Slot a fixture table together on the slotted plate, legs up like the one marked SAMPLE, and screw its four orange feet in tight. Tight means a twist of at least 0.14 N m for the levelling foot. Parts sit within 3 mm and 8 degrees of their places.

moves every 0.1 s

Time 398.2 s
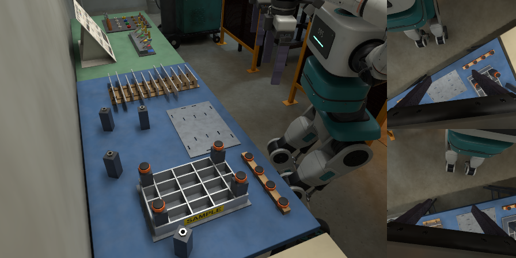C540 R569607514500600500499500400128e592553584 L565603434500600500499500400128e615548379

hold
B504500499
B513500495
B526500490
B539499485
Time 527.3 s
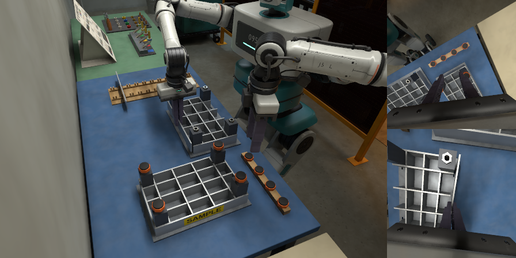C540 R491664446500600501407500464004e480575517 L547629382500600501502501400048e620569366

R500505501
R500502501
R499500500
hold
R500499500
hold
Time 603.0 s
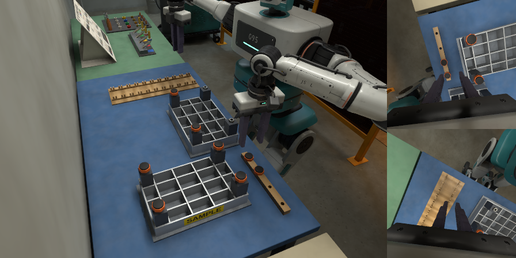C540 R488629531500600499566499425024e500587601 L549643398499600500404499471049e617587361

L525532486500466499500e533514504
L515543491500479499500
L507544496500490499500
L502538499
L500526500
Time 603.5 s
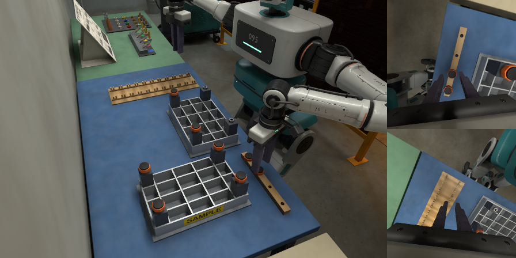C540 R488629531500600499566499425024e500587601 L559665392501600501427501431049e627594362

L500516500
L499508500
L499504500
L500502500
hold
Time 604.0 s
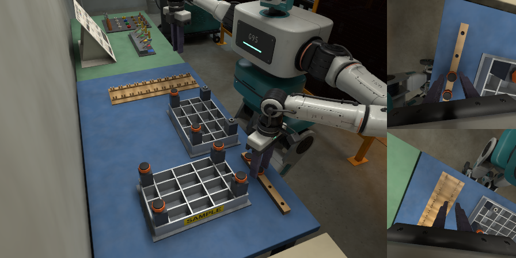C540 R488629531500600499566499425024e500587601 L559670392500600500427501431049e627595362

hold
hold
L500500500500500500460
L500500500500500500460
L500500500500500500460
hold
hold
L500500500500500500467
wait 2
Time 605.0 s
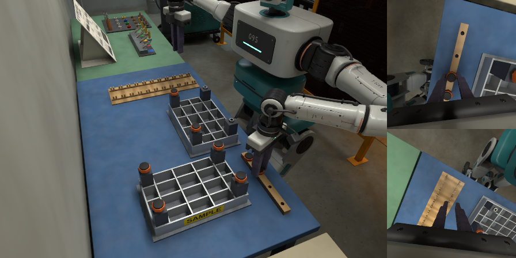C540 R488629531500600499566499425024e500587601 L559670392500600500427500432033e627595362

L500492500
L500477501
L498464506500497500500
L495457514500492500500
L490461525500486499500e473481496
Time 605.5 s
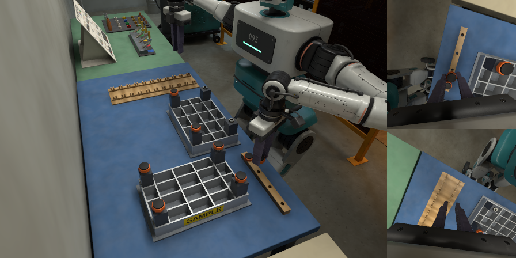C540 R488629531500600499566499425024e500587601 L558658394500600500430500429033e625592362

L484470536500479499500e457477497
L481479544500474499500e449476499
L480485548501473500500e447476504
L479488549501472500500
L479489549501472500500
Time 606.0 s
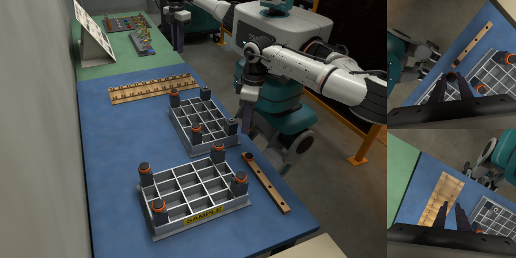C540 R488629531500600499566500425024e500587601 L548644419501600499472500404033e597579363

L479490549501472501500
L479490549501472501500e452475526
L478489549501472501500e455474531
L478489549501471500500e458476535
L478489549501471500500e462477538
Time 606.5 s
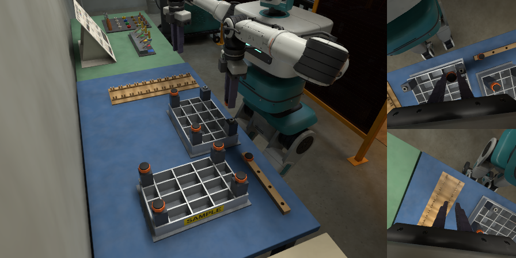C540 R488629531500600499566500425024e500587601 L536638445501600499526499403033e569565379

L479490549501472501500e467479541
L479490549501472501500e472481543
L478489549501472501500e476482545
L478489549501472501500e479484546
L478490550501472501500e483486548
